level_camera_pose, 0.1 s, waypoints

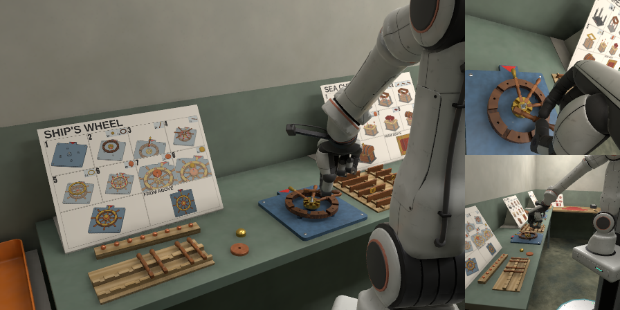R 234 520 995, -2 100 0, 20 0 98, 0, tips 24 54 155, 26 77 157, 9 64 89, -14 61 80, -31 59 73. Base. Camera 603, 0 38 92, 100 1 0
R558630499498600500520500598000t500500500i500500500m500500500r500500500l500500500 B500500500

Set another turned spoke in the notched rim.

R569639504500600501537499593000t501506497i501494497m500499501r499500500l501500500
